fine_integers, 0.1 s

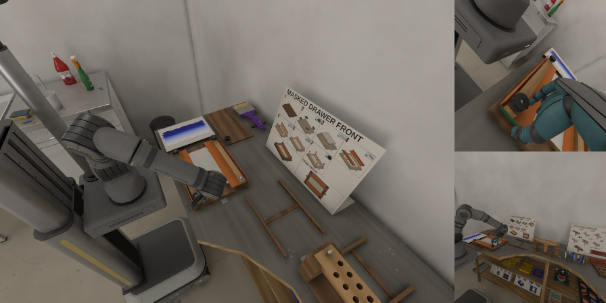R 304 -190 64, 0 0 -100, -7 100 0, 26, tips 13 14 104, 12 69 105, 6 37 63. Base. Camera 232 -615 703, 28 65 -71, 89 -45 -5
30403,-18956,6373,1138,-31393,-51,2634,1275,1377,10428,1217,6888,10523,557,3654,6257,0,0,0

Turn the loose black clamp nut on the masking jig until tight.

29417,-17542,6347,4956,-31021,-51,2255,1224,1374,10429,1317,6088,10523,554,3659,6228,-10,-11,-2
